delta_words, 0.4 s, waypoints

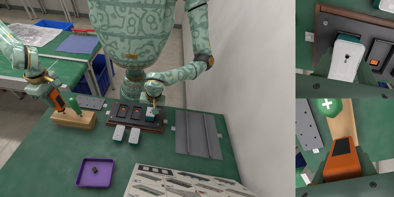R -374 468 365, -1 100 -1, -13 -1 -99, 42. L 46 565 385, -1 100 1, -99 -1 16, 42. Base. Camera 636, 4 76 64, 100 -5 0

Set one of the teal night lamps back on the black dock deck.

R up 1 tipaway 0 close 10 L down 10 away 1 tipaway 0 close 10 B500500500
